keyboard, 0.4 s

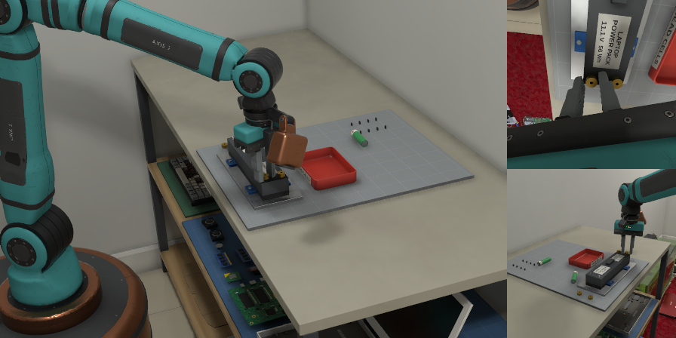R -33 823 1561, 0 100 1, 79 0 61, 22. Camera 898, -3 46 89, 100 7 0

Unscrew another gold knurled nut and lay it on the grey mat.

> q15 x22
